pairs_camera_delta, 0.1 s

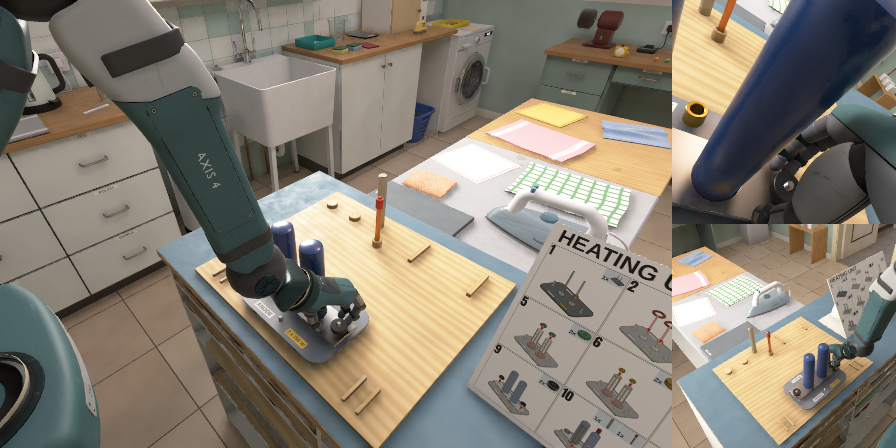R -8 172 661, -2 74 67, 92 -25 31, 36, tips 15 22 125, 24 70 126, 7 75 127. Base. Camera 592, -2 -80 -60

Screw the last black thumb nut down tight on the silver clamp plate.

position x=+20 y=+16 z=-20 rotation rx=-0.1 ry=+3.3 rz=+2.6 grip=-3 thumb thumb_x=+0 thumb_y=+1 thumb_z=+0 index index_x=+0 index_y=+0 index_z=+0 middle middle_x=-1 middle_y=-6 middle_z=-1 | base forward=+0 left=+0 turn_left=+0.0
